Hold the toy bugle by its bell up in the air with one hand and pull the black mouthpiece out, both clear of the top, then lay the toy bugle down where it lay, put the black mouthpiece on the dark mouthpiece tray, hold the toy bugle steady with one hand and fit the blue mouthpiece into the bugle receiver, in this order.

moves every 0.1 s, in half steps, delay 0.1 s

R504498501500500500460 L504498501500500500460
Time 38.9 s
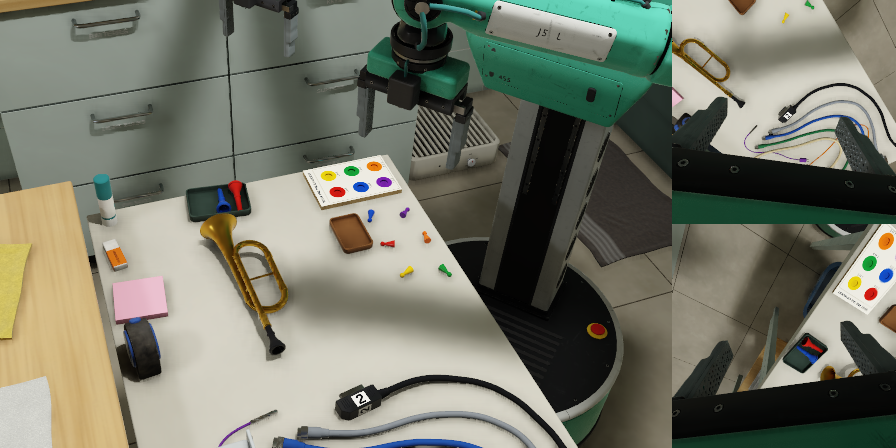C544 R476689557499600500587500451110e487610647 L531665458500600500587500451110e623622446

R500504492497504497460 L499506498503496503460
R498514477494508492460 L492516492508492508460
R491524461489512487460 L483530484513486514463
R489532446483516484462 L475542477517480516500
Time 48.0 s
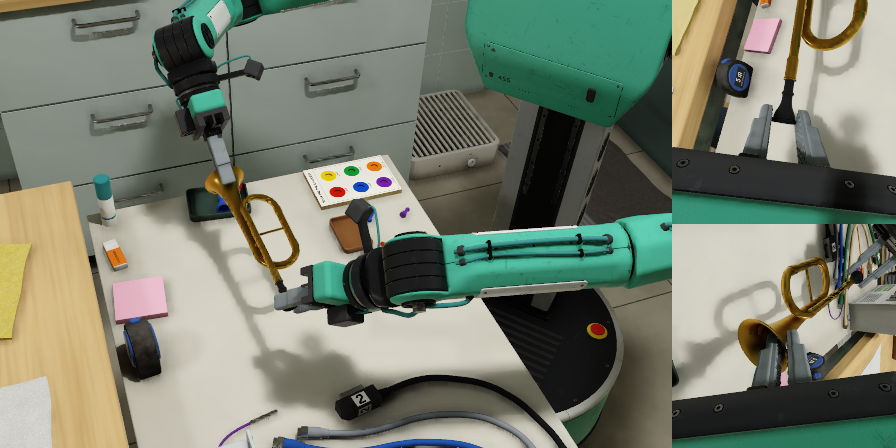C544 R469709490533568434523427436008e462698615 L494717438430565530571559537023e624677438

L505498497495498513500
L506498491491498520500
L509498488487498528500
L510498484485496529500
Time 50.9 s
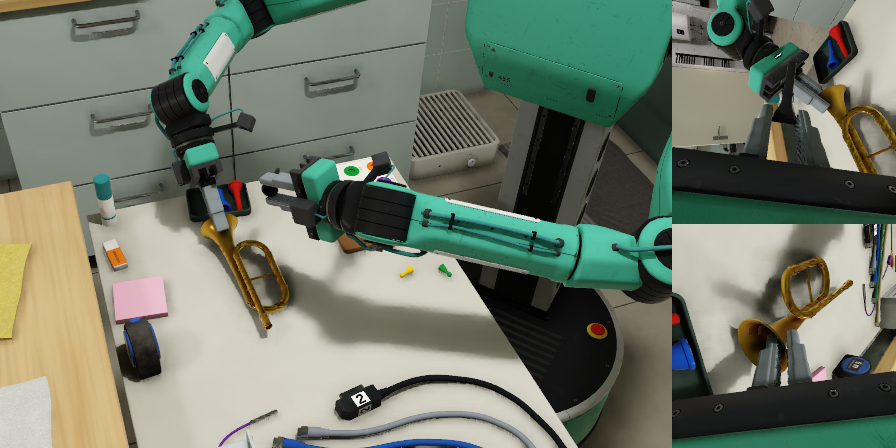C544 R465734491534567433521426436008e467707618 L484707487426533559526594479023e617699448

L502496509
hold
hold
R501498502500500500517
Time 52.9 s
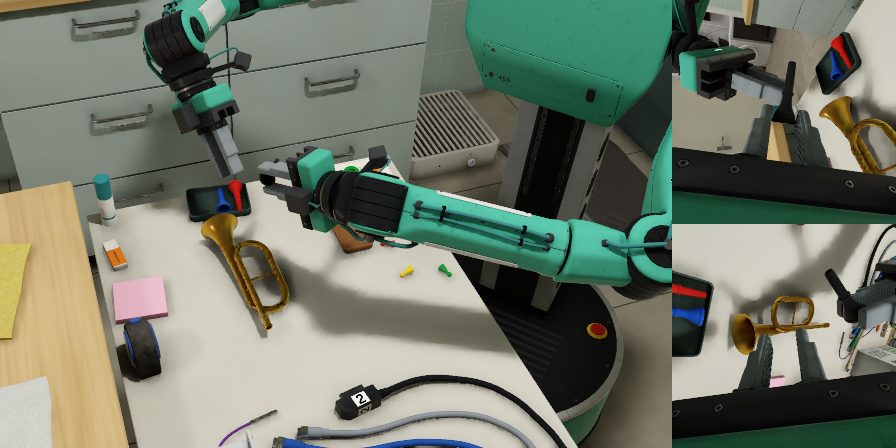C544 R470712500540579453561439450025e461695615 L483706491428533561524594477023e615700449

R528466497504470517500
R527466498504468517500
R527466498504468517500
R527466498504470517500
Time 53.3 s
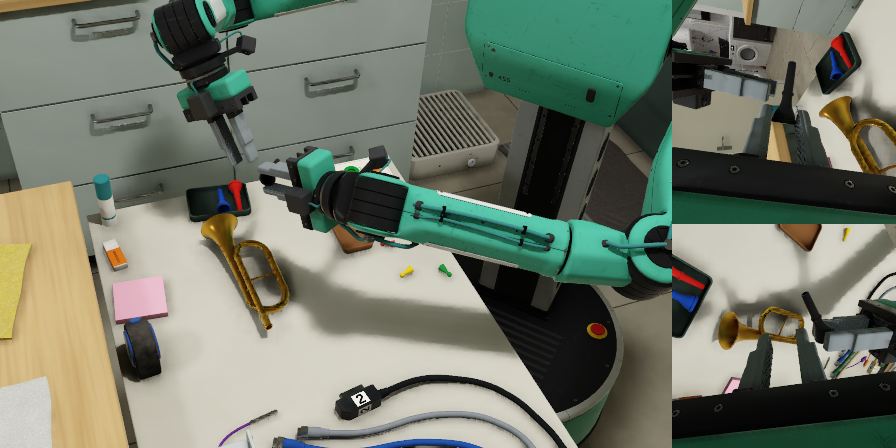C544 R475705499539586466579450464025e459695604 L483706491428533561524594477023e615700449

R525466498504470516500
R525466498504470516500e492480451
R521470497505474514500e488466464
R517478498503482511500e489466479
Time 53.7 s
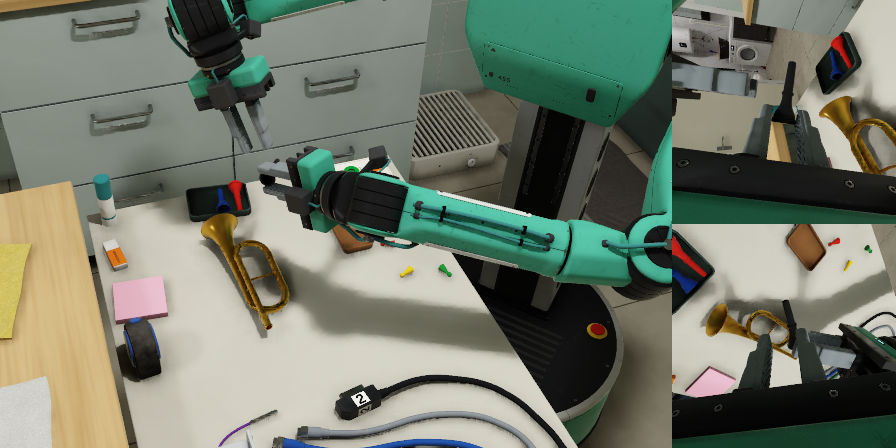C544 R481697498534592479591462484025e456690592 L483706491428533561524594477023e615699449

R510488500e494482490
R504494501500498502500
hold
hold
R509510498
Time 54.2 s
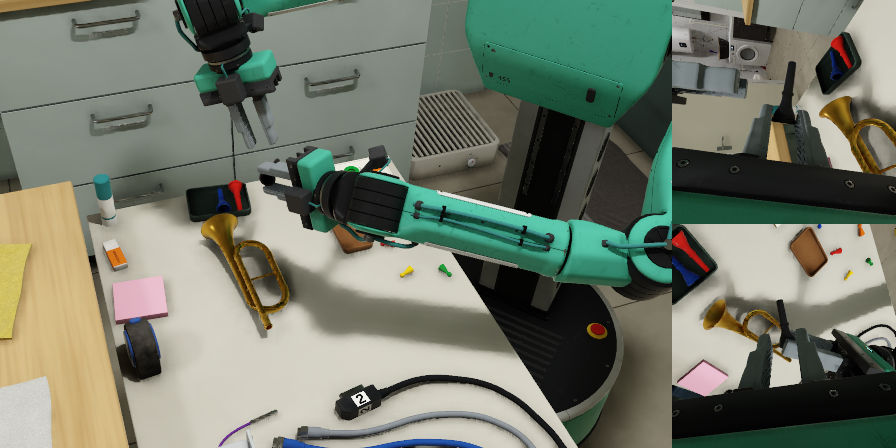C544 R482696498532593481593465487025e455688591 L483706491428533561524594477023e615700449

R513522497
R516532496500498500500
R518536494
R516532494
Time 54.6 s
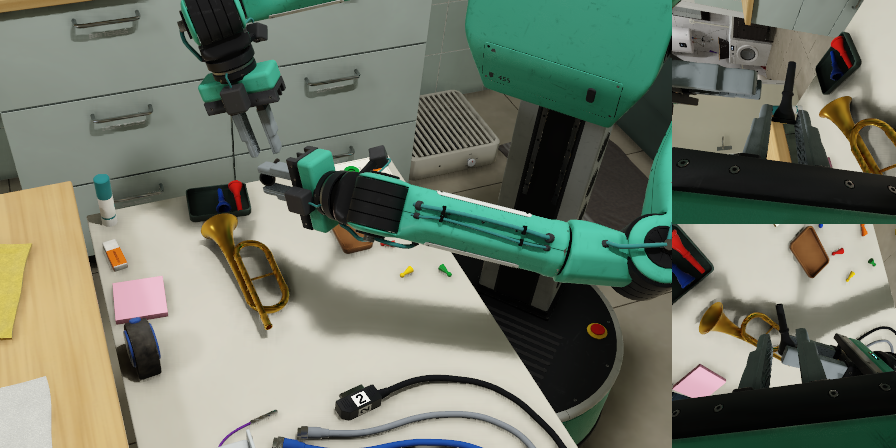C544 R484701497533593481593465488025e456691591 L483706491428533561524594477023e615700449

R513524497
R509516498
R506510500
hold
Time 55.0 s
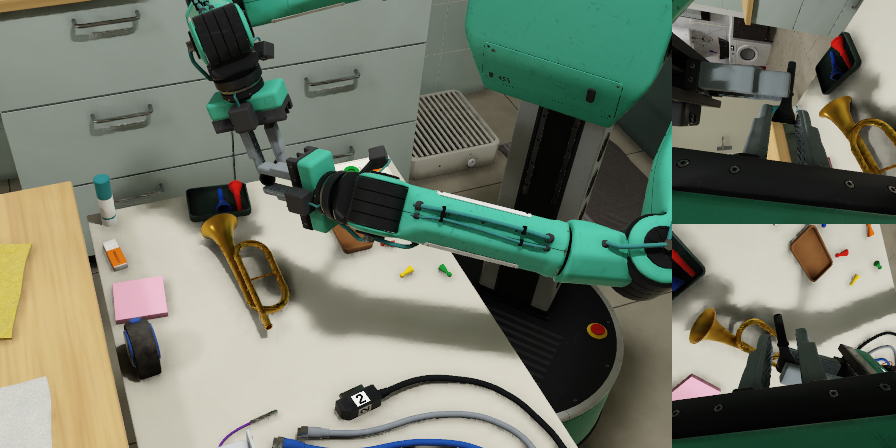C544 R486707496533593481593465488025e457692591 L483706491428533561524594477023e615700449

hold
hold
R502498500500500500476
hold
hold
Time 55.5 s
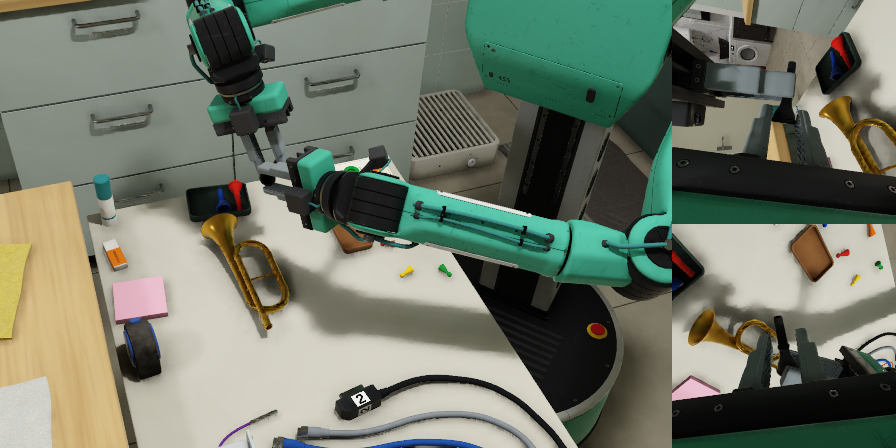C544 R486707496533593481593465488011e457693591 L483706491428533561524594477023e615700449

R504496501
hold
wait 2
R487504511500494506500 L502498500500500500520
R468514523501488513500 L504496499
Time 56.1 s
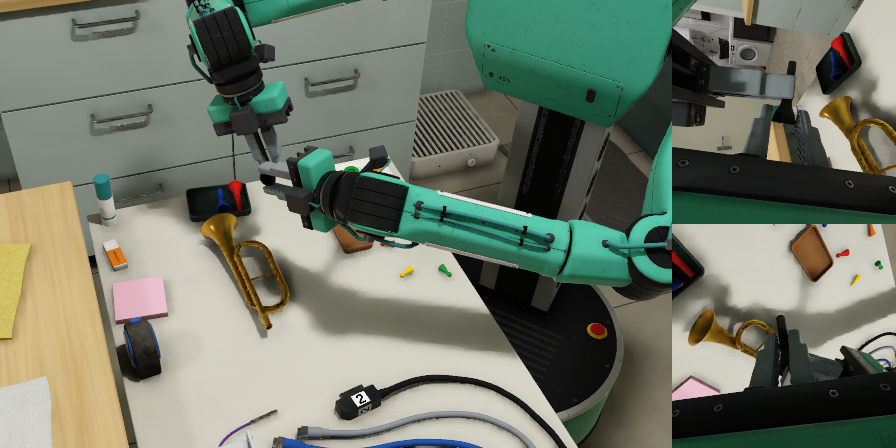C544 R486707496532593481593465489011e457692592 L483706491428533561524594477024e615700449

R446522534502482517500 L520490486
R436526542501478521500 L537482474
R431526545502478523500 L545478468e536490478
R431526545502476525500 L540480471
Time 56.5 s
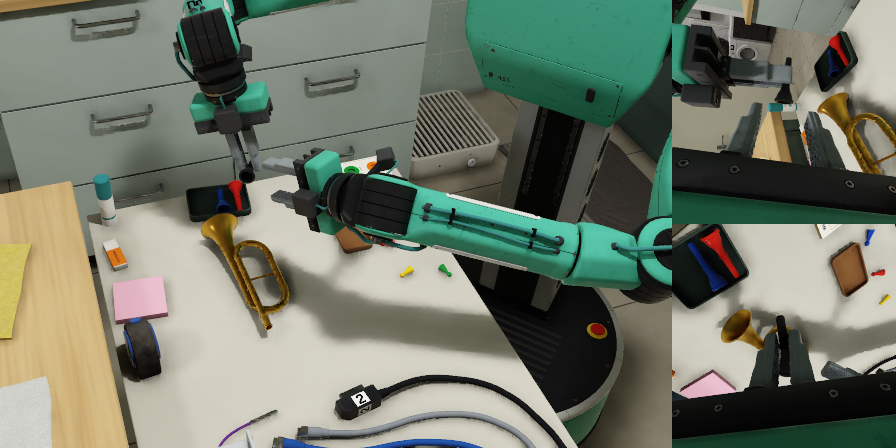C544 R473713504522597486598478502011e456688601 L488704487428533561524594477043e621698445

R429530544502476525500 L525488482
R432536543502478523500
R444548536501482519500
R463562526501486515500
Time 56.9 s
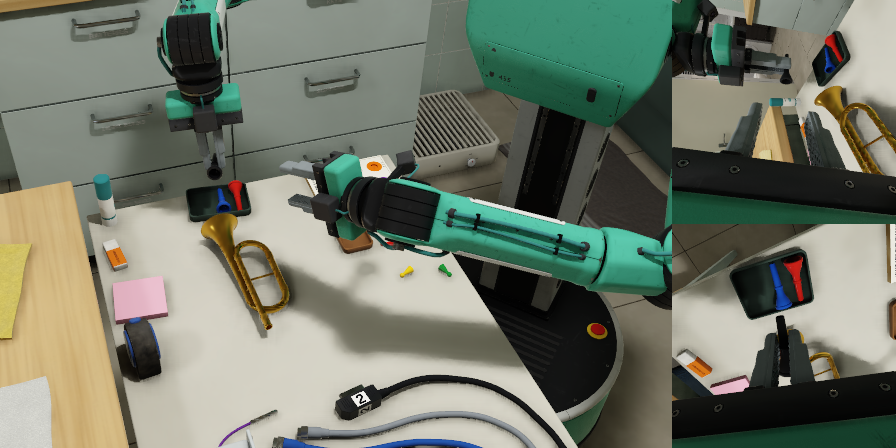C544 R459719513508599490598494517011e456685609 L492702483428533561524594477043e624698444

R483558512
R497542503
R502522500500500502500
hold
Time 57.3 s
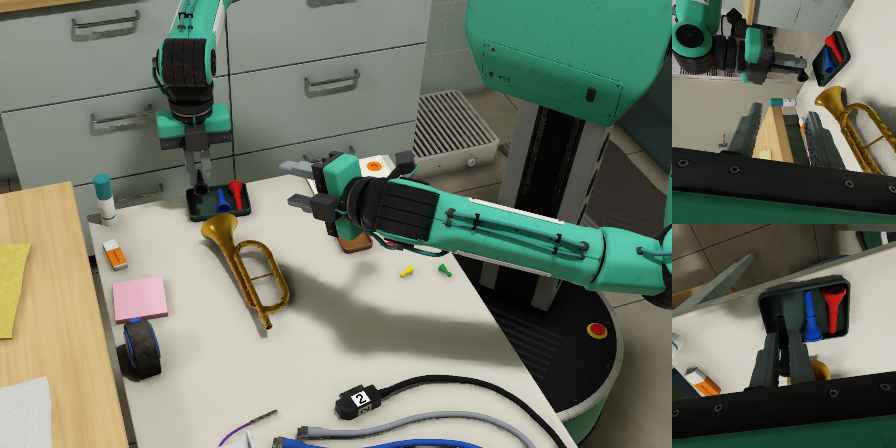C544 R454732516502600491597500524011e458686614 L492702483428533561524594477043e624698444

hold
R504496501
R504498501
R504506501
R504518501
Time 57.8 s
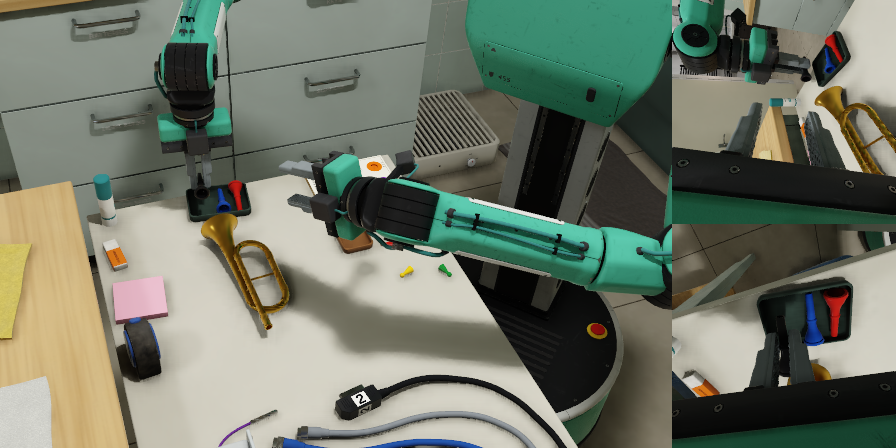C544 R454733516502600491597501524011e458686614 L492702483428533561524594477043e624698444

R504528501
R503532503
R503530503
R504524501
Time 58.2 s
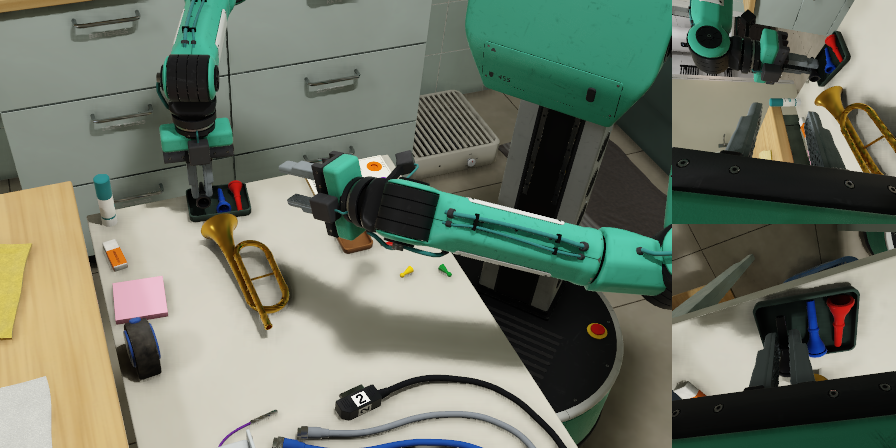C544 R454740516502600491597500524011e458687614 L492702483428533561524594477043e624698444

R504516501
R502508500
hold
hold
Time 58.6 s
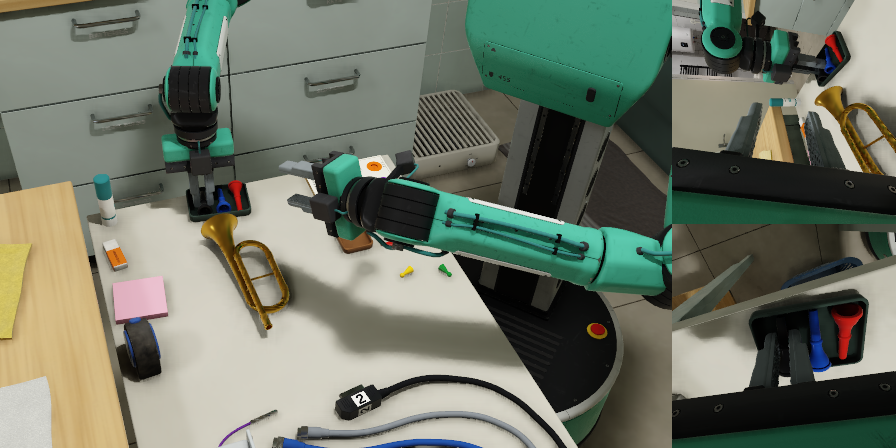C544 R454743516502600491597501524011e458688614 L492702483428533561524594477043e624698444

R502498500500500500510 L504498501
R502498500500500500506
hold
hold
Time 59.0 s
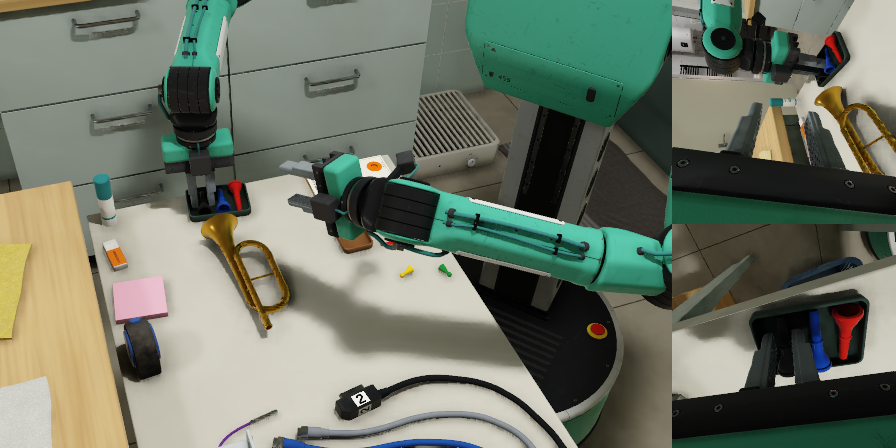C544 R454743516502600491597500524017e458688614 L492702483428533561524594477043e624698444

R504496501
R504486501
R502474500
R504462501
R508458502
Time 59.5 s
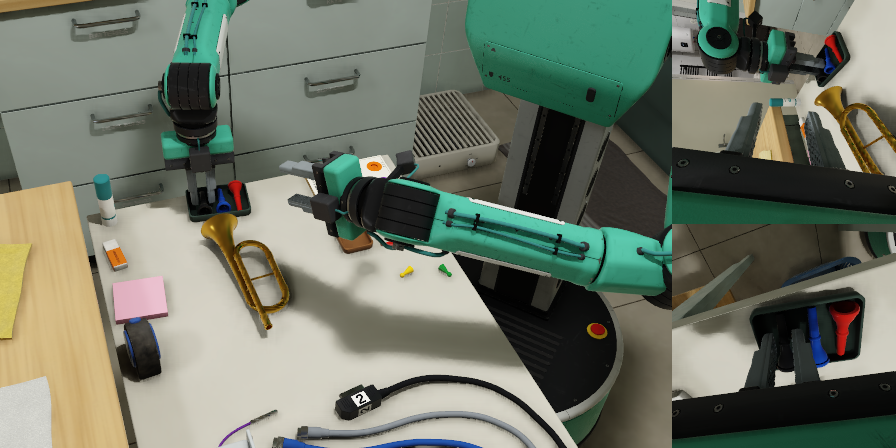C544 R454740516502600491597500524017e458687614 L492702483428533561524594477043e624698444

R521470507
R537486509
R537496509
R529500507
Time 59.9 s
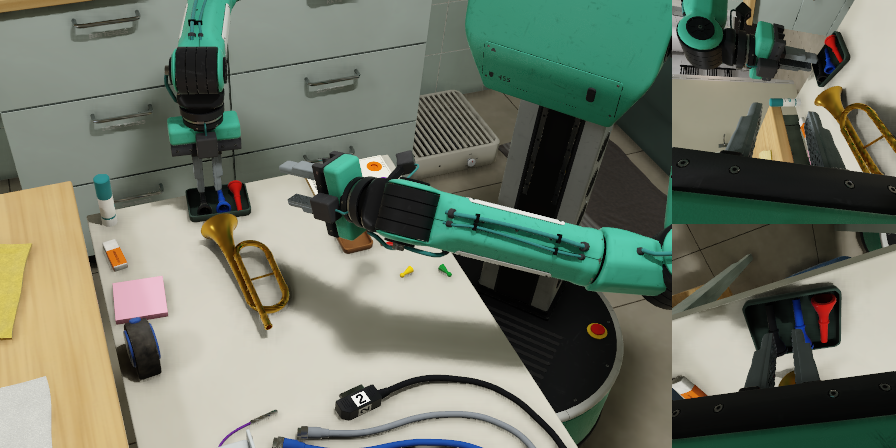C544 R459735517502600491597501524017e458685616 L492702483428533561524594477043e624698444

R517500504
hold
hold
R501508502
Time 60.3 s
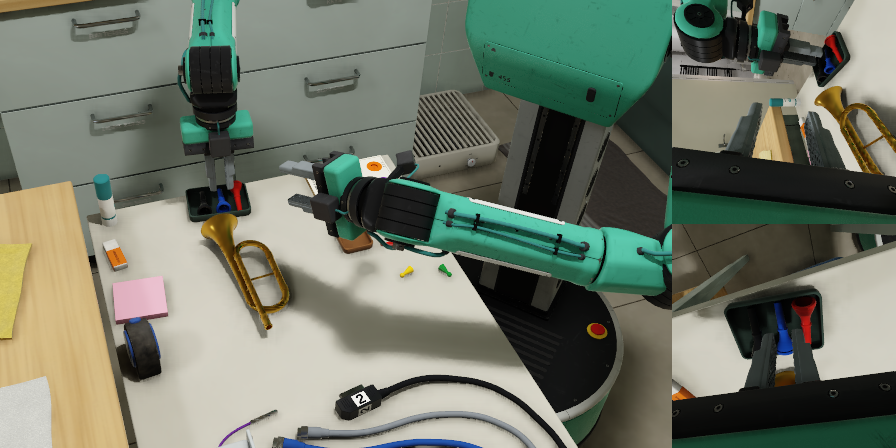C544 R462735518502600491597501524017e458685616 L492702483428533561524594477043e624698444

R501520502
R502528500
R502532500
R502524500
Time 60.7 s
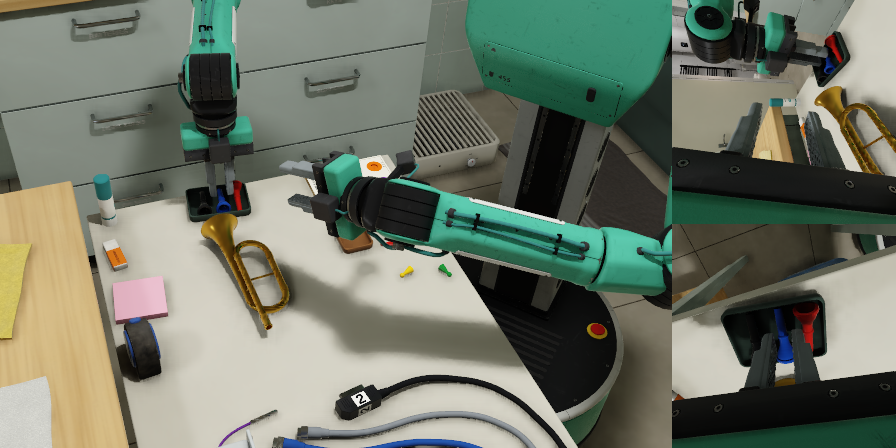C544 R462740518502600491597500524017e459687616 L492702483428533561524594477043e624698444

R504512501
hold
hold
hold
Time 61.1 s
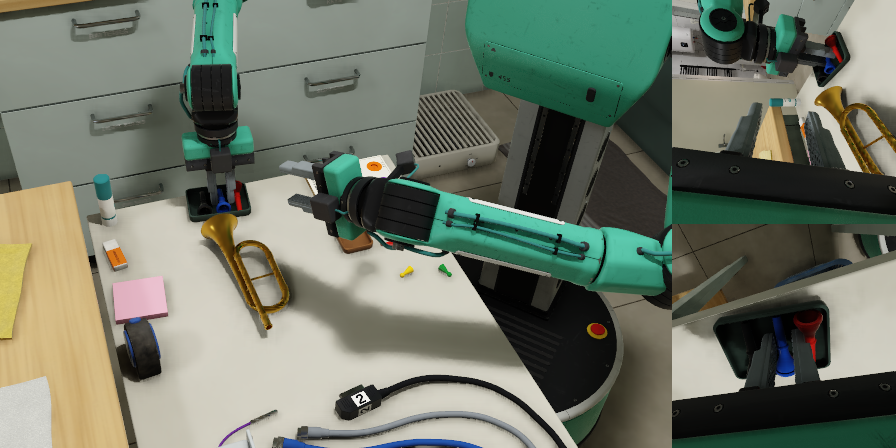C544 R462743518502600491597500524017e459688616 L492702483428533561524594477043e624698444

hold
hold
R500498502
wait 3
R502496500500500500483
hold
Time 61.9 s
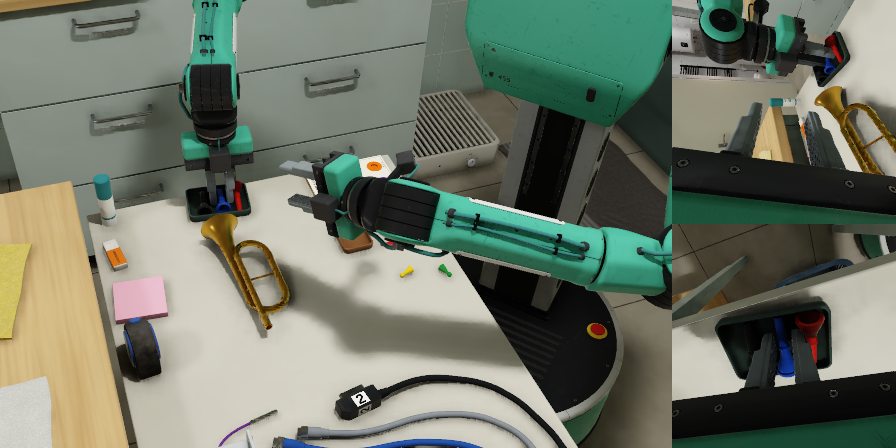C544 R462743518502600491597500524017e459687616 L492702483428533561524594477043e624698444

hold
hold
R504486501
R504468501
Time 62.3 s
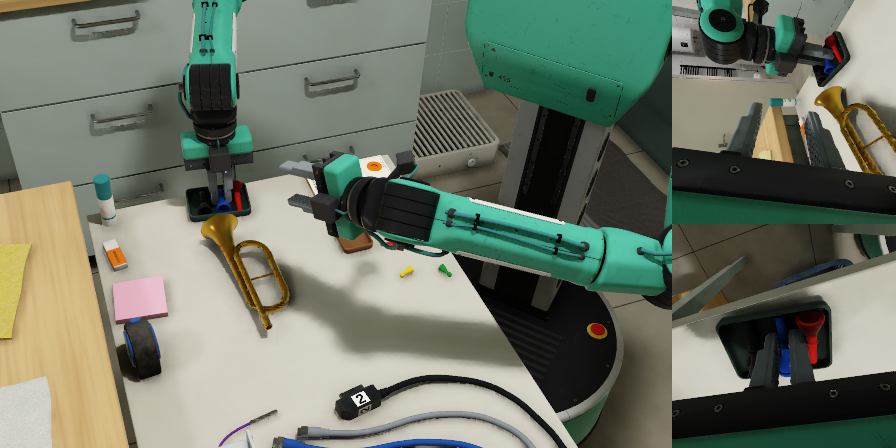C544 R462743518502600491597500524011e459687616 L492702483428533561524594477043e624698444

R505444497500502498500
R513424491499504496500
R526420478499510489500e491496469
R544428464499518481500
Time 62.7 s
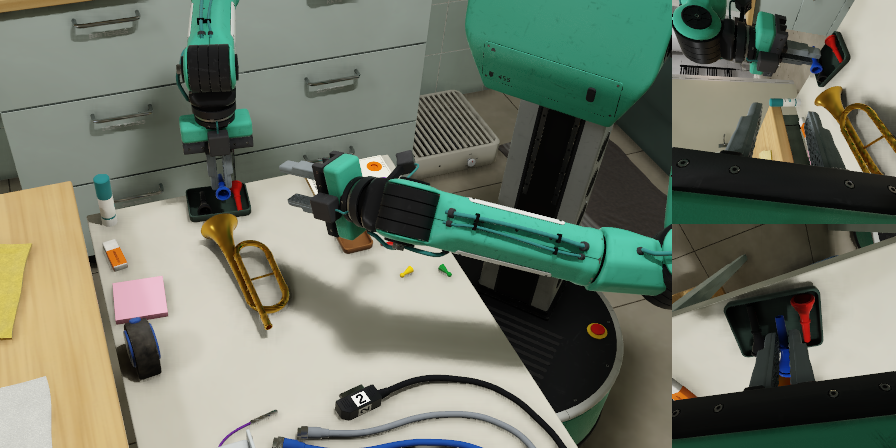C544 R463730517504599490598498521011e457685613 L492702483428533561524594477043e624698444

R557438452499524477500
R560446449498526475500
R561448447498526475500
R560448449498526475500
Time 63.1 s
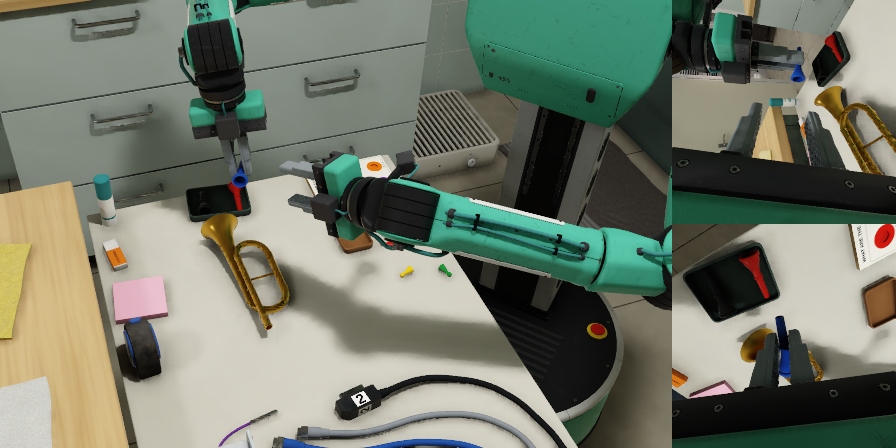C544 R475717506520597487598481503011e456690600 L492702483428533561524594477043e624698444

R555454454498524477500
R542464463498518483500
R526476478499512489500
R513488491
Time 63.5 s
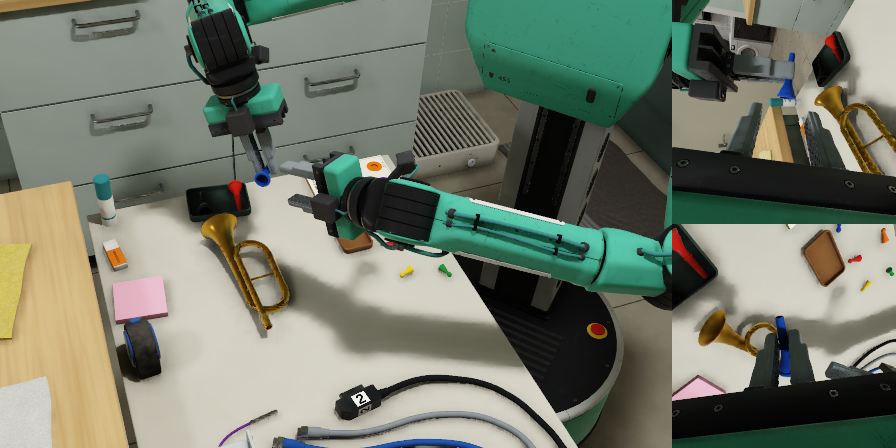C544 R484708497531593482594467489011e457692592 L492702483428533561524594477043e624698444

hold
hold
hold
R504498501
L501498502
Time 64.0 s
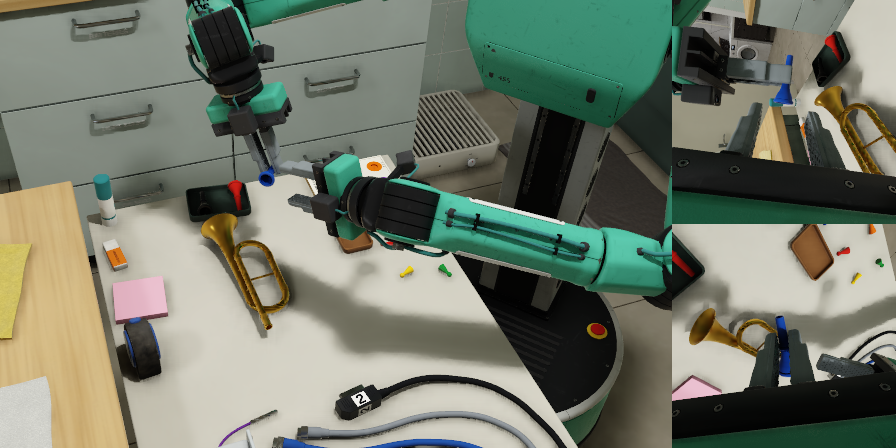C544 R486707496533593481593465487011e457693591 L492702483428533561524594477043e624698444

L492500508
L482504514502502500500
L474510522
L471512526
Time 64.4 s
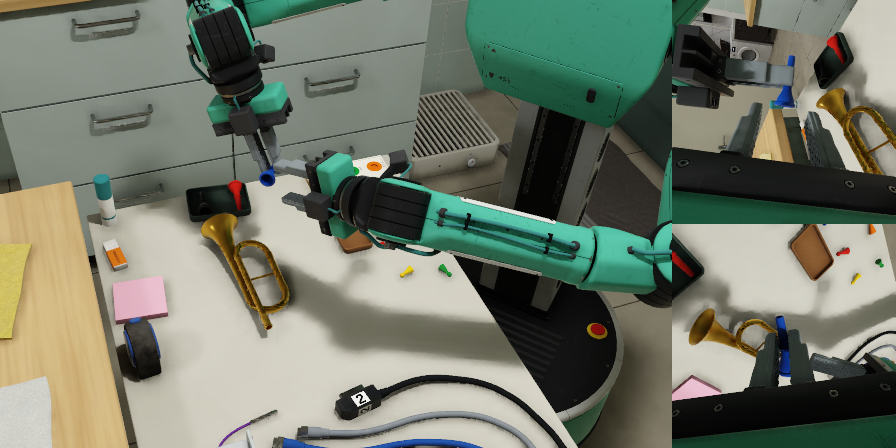C544 R486707496532593481593465487011e457693591 L488703486429532562523595478043e620699447

L476510523500500500500
L483506518
L490504514
L496502507
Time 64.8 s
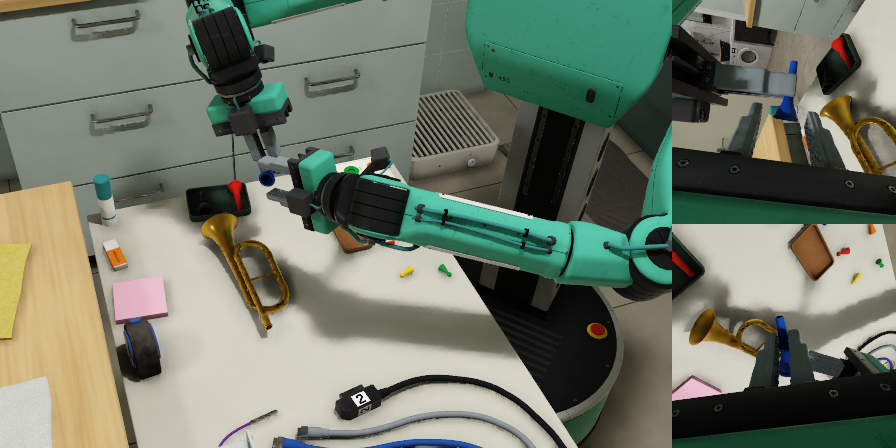C544 R486707496532593481593465487011e457693591 L483705490429532562524595478043e615700449

L499500504
hold
hold
hold
L504496501500500500460
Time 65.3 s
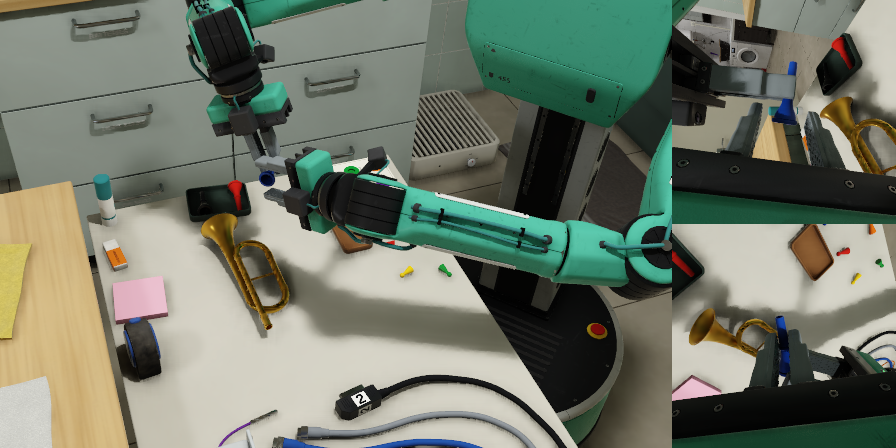C544 R486707496532593481593465487011e457693591 L483706491429532562524595478043e615700450

L504496501500500500460
L504498501500500500461
hold
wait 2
R502498500500500500515
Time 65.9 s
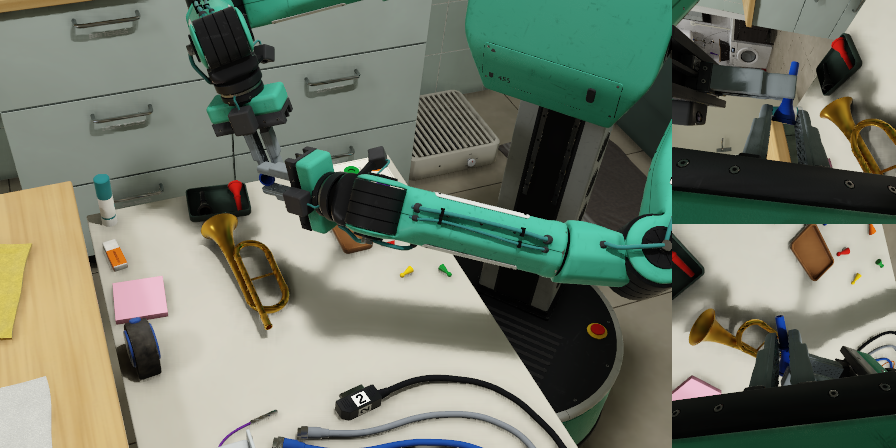C544 R486707496533593481593465487011e457693591 L483706491429532562524595478023e615700450

hold
hold
hold
R499486504
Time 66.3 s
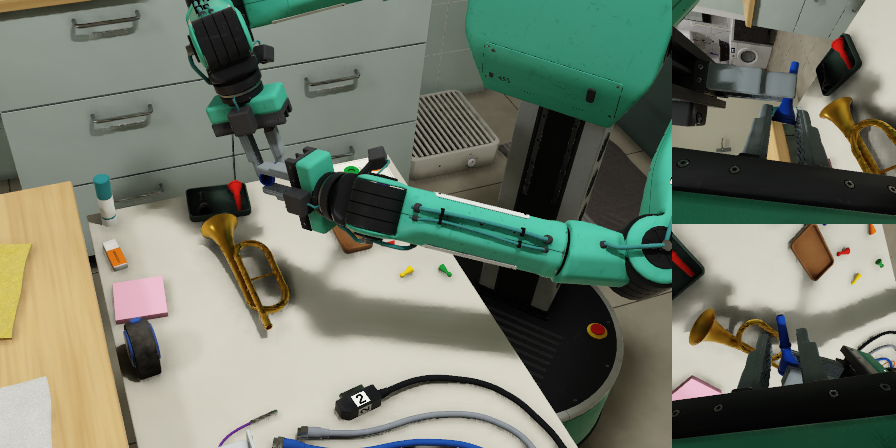C544 R486707496533593481593465487026e457693591 L483706491429532562524595478023e615700450

R492468506
R486456507502506499500
R484454504507514496500
R486468497512522495500 L503500495501498496500
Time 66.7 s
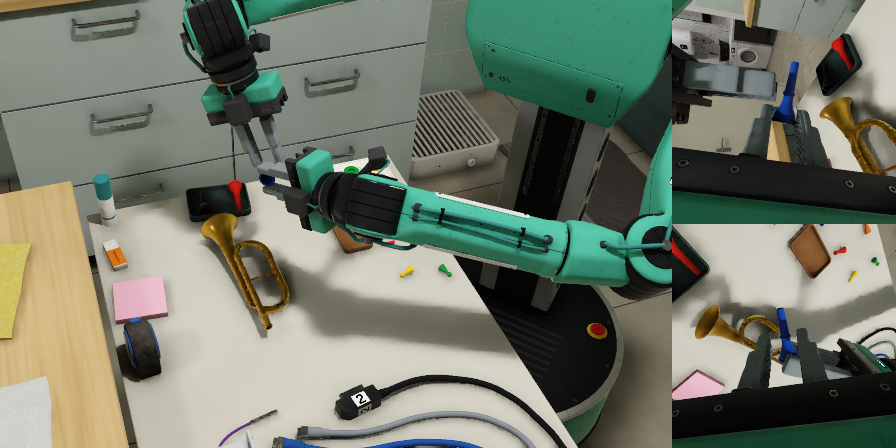C544 R483700497533592481592464483026e456690590 L483706491429532562524595478023e615700450

R493490488514528493500 L505504479504494491500e502484492
R498506483515530491500 L510508461506488485500
R500510484515532491500 L513512448508484477500
R500512484516532492500 L512514441509482473500
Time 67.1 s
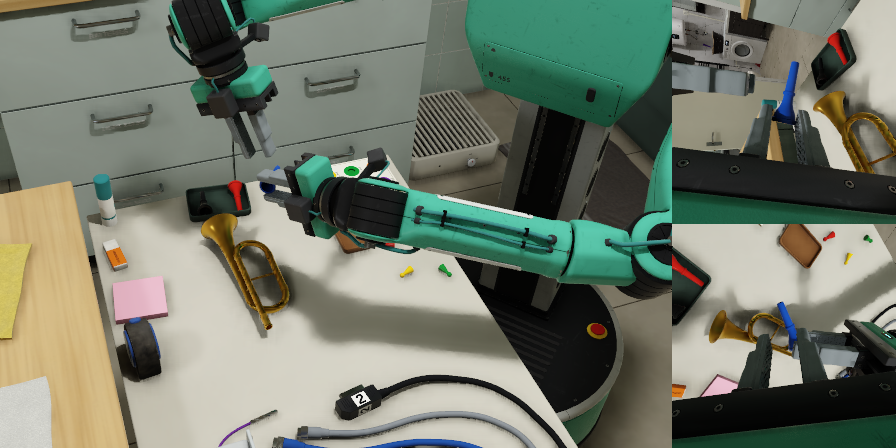C544 R481699494535592484583461461026e456690586 L484708485428537559534593483023e617695446

R500512484516532492500 L512514441507482473500
R500514484516532492500 L515514440507482471500
R502512484516532494500 L515516440509482471500
R502512482514530493500 L514516442509482473500
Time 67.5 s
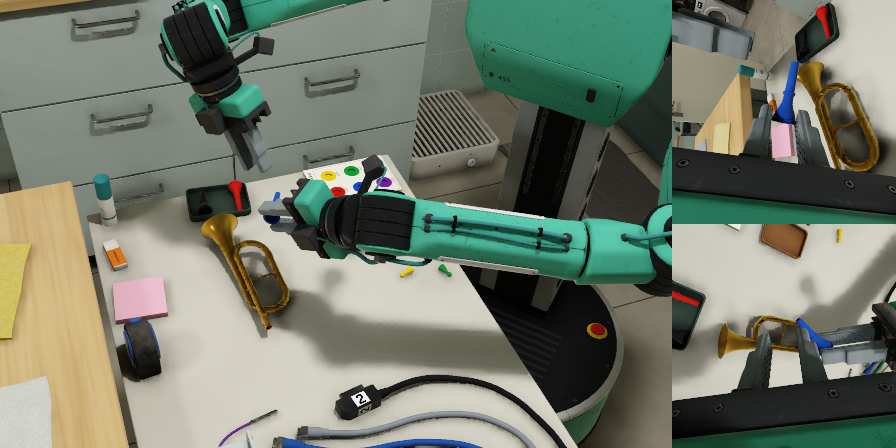C544 R480702491537592486570462439026e457691583 L486711473429548552552585493023e618690444

R500512482515530491500 L515514440509482473500
R498514483516532492500 L515514440509482473500e493464494
R500512484516532492500 L514514442507482471500e490462498
R502512482515532491500 L517514440507482471500
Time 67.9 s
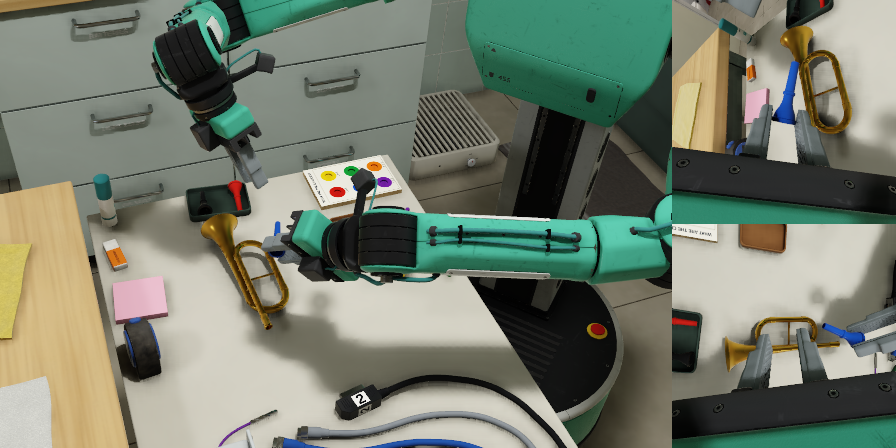C544 R480706486541591488548468418026e458692578 L489715457435560546571570509023e618681442

R500512482515532491500 L516516442509482473500
R500512484516532494500 L514514442509482473500
R500512482516532494500 L516516442507482473500
R500512482515532491500 L516522442507480473500
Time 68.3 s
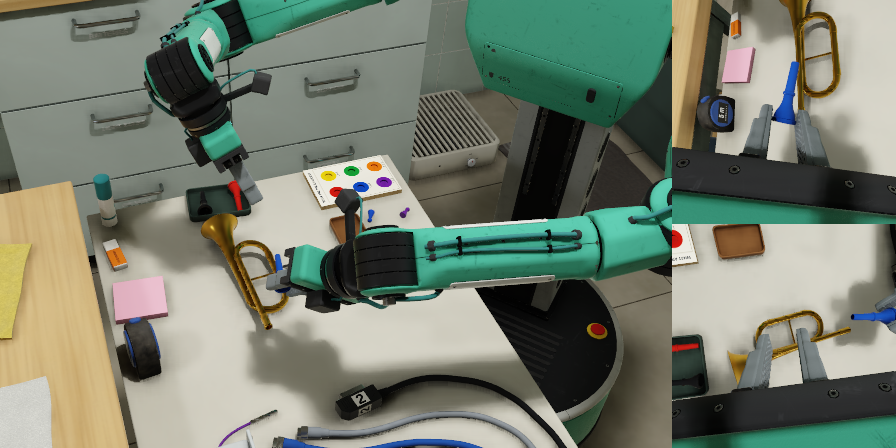C544 R479709482544589488524476406026e459694575 L491719444443571542582552524023e614676443

R500512482515532491500 L516532442509480471500
R500512484516530492500 L516548450508484475500
R500512482516530492500 L512564468504490484500
R500512482514532493500 L509570482502494490500
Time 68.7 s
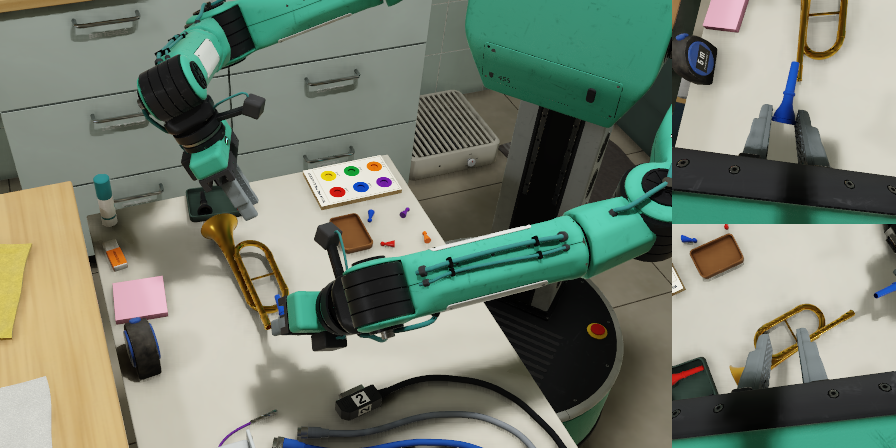C544 R479712477547587488499487401026e460695571 L494728432452578540586534537023e606678448

R500512482514532493500 L504556493
R500512482515532491500 L504534501
R502512482516532492500 L503512503
R502512482516532492500
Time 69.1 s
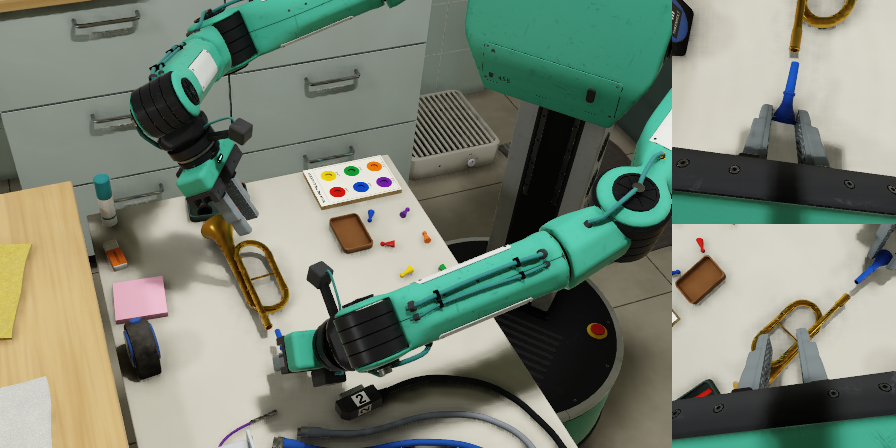C544 R478715473550586486477498403026e461696569 L494739430454579539587531539023e603682451

R500512482515532491500
R499512481515532491500
R499512481516532494500
R500512482516530494500e504498484
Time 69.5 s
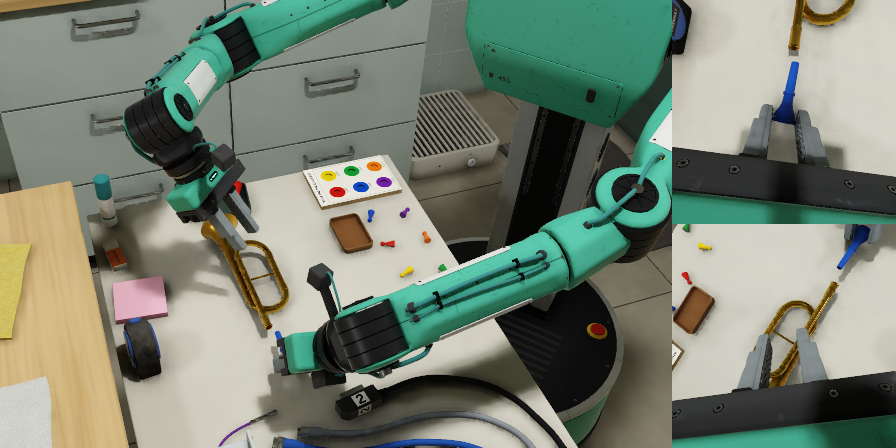C544 R477719469552584484451514414026e462698566 L494740430454580539587531539023e603682451

R502512482515530491500
R500510482515532491500
R499512481516532492500
R499512481516532492500
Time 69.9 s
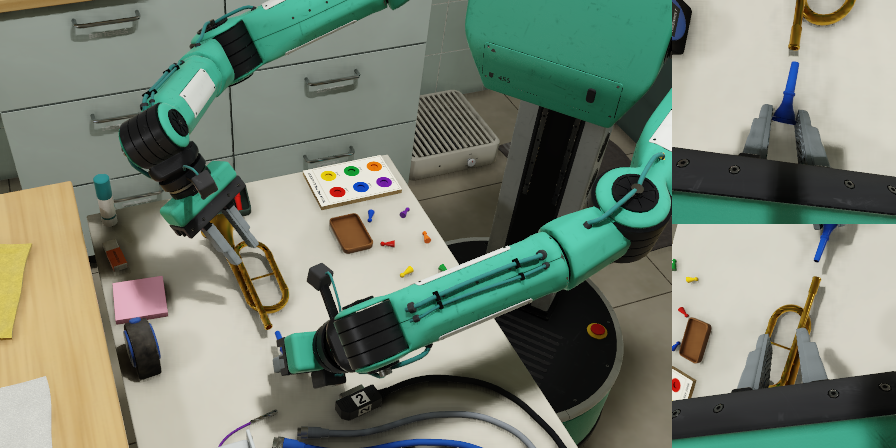C544 R477722464554582482434528430026e463698564 L494739430454580539587531539023e603682451

R500512482514532493500
R500512482514532493500
R499512481516532492500
R500512484514528493500
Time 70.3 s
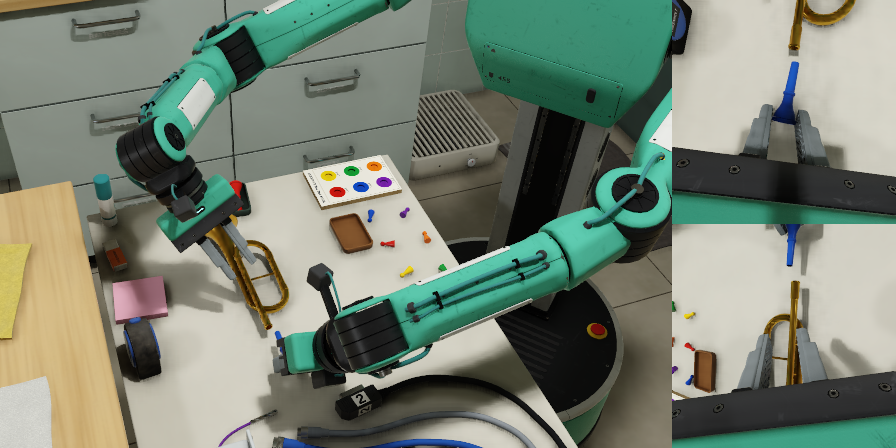C544 R476725460554581478423538450026e464700562 L494739430454580539587531539023e603682451

R501508486510522494500
R502504492507514496500
hold
R502498500
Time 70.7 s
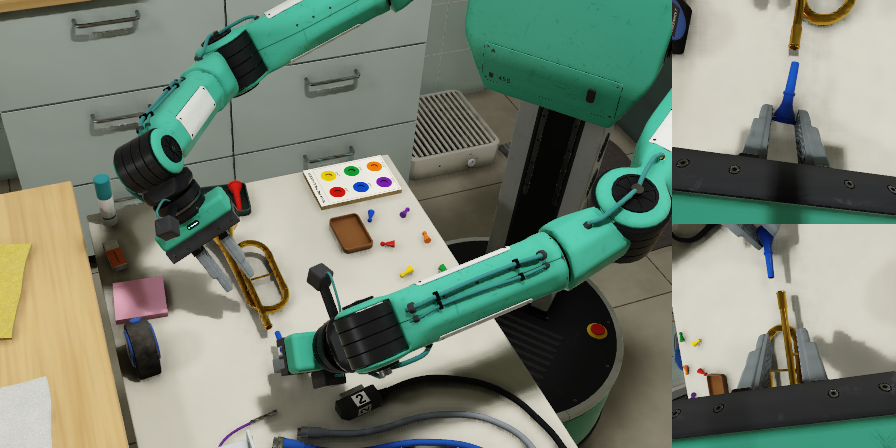C544 R476727457555580476418546467026e465700560 L494739430454580539587531539023e603682451

hold
hold
R511508499
R520522495500502502500
R529534493
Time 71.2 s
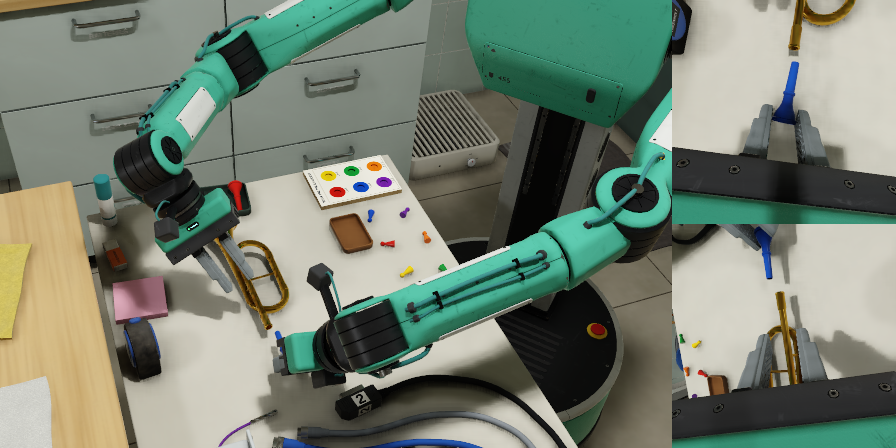C544 R476728457554580476418546467026e465701560 L494739430454580539587531539023e603682451

R531538491500500500500
R527534490
R520526493
R517516496
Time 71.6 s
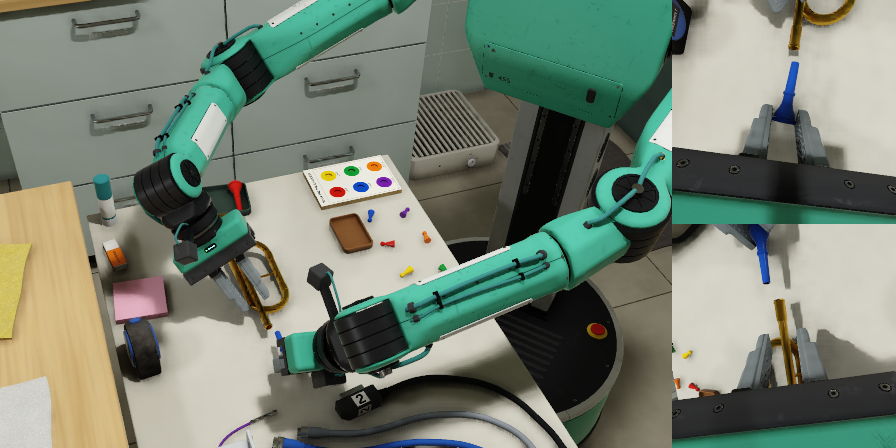C544 R482737454554581476417546468026e468706559 L494740430454580539587531539023e603682451

R513510497
R509506498
hold
hold
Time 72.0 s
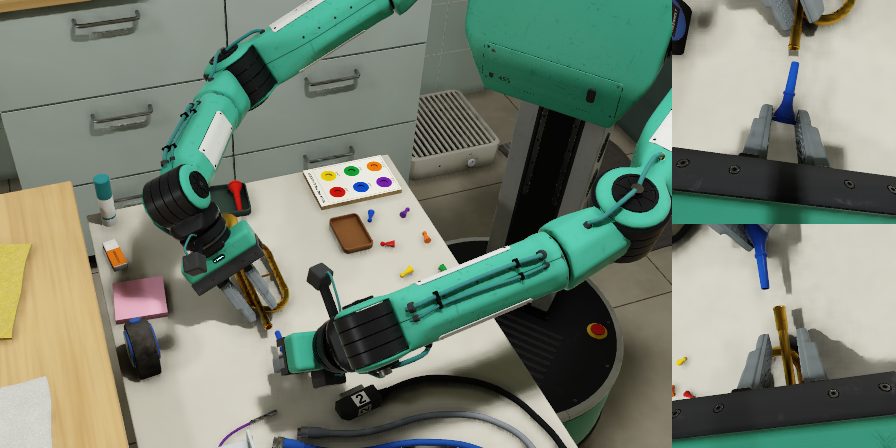C544 R484740454554581476417546468026e469707559 L494739430454580539587531539023e603682451

hold
R501496502500500500474 L503498505
L502500509500498500500e497496503
R502496500497500503500 L501502515500496500500
R504496501494500507500 L499500514501494502500
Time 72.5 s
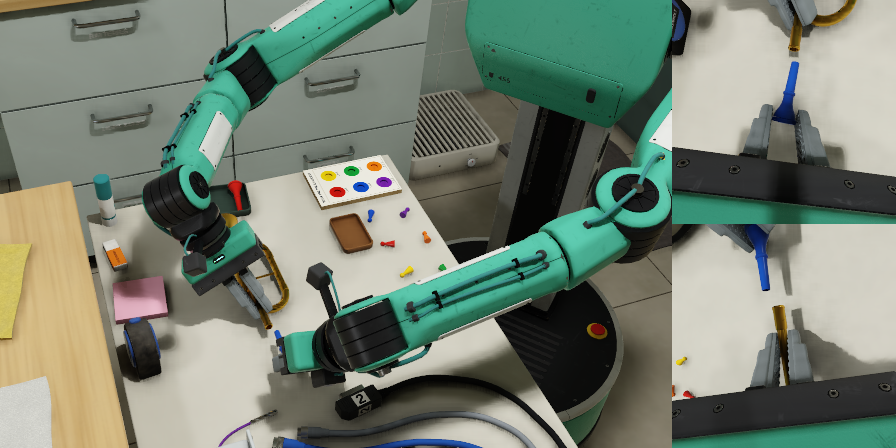C544 R484740454554581476417546468009e469707559 L494740431454580539586531540023e603681450

R505494503493500511500 L499500512
R505494503491500512500 L500500510502496500500
R505494503491500512500
R503496503494500509500
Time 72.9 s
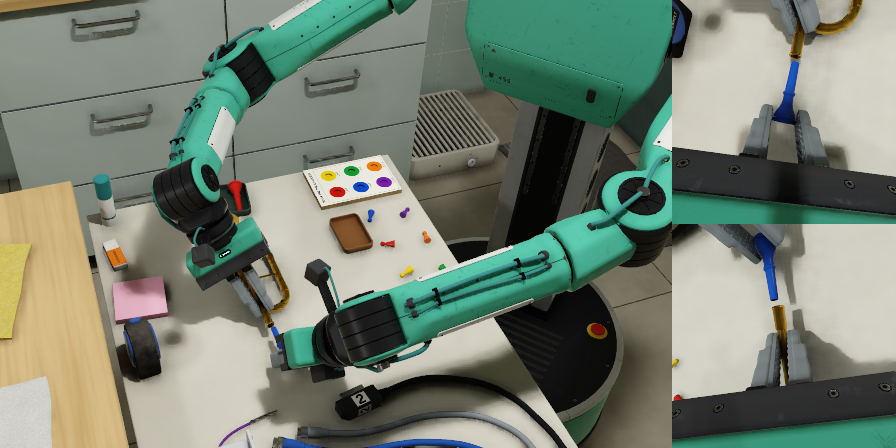C544 R485739454547583471414537465008e467707563 L493741434452579538585531543023e605682449

hold
R502498500500500502500
hold
hold
L503496503
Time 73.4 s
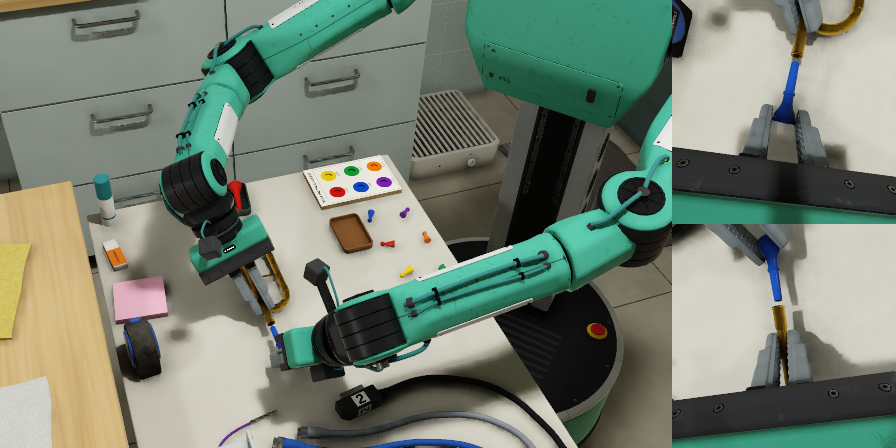C544 R485738454545584469413534465009e467707563 L493741433452579538585531543023e605682449

L503496505
L503496505
L503494505
L502494507
